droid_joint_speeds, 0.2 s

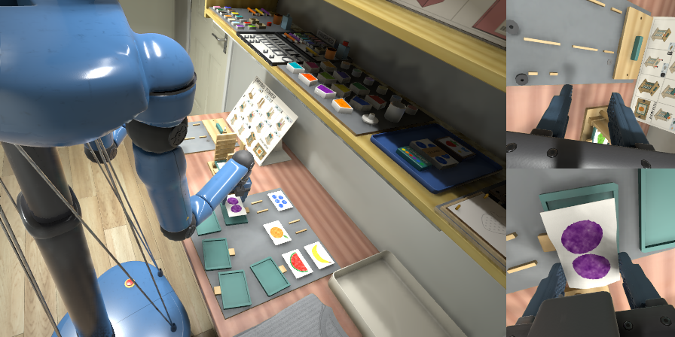R joints -18 4 99 6 -98 129, 453 -70 60, 5 12 -99, -94 34 0, 69. L joints 36 -6 132 19 -99 -132, 420 379 209, 53 0 -85, 82 -23 52, 46. Torso joints 741. Base. Camera -145 -694 954, 56 52 -64, 77 -62 17

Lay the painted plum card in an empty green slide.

[-0.01, 0.00, 0.00, -0.02, 0.00, 0.11, 0.28, 0.00, 0.00, 0.00, 0.00, 0.00, 0.00, 0.51, 0.000, 0.000, 0.000, 0.00]
